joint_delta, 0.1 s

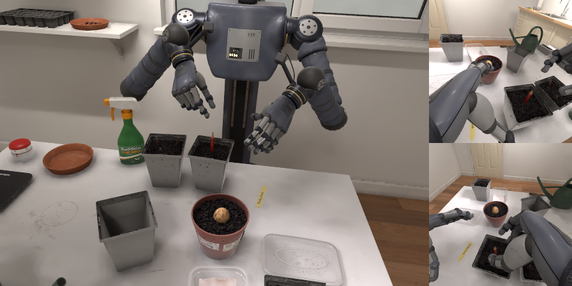R joints 52 27 -32 116 44 -89 71, 556 -63 240, 7 57 -81, 99 -11 1, 27, tips 15 17 125, 15 76 126, 6 44 75, -10 40 66, -21 39 59. L joints 36 22 -23 112 49 -74 53, 564 45 187, 0 -72 -69, -100 5 -4, 96, tips 16 36 106, 21 -130 107, 4 -130 108, -13 -131 105, -30 -124 85. Torso joints 588. Camera 1265 40 584, -84 -10 -53, -14 99 3

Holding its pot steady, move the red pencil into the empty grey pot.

R502486460479478504475500t500500500i499500500m500500500r500500500l500500499 L517482465474484487493500t500500500i500500500m500500500r500500500l500499499
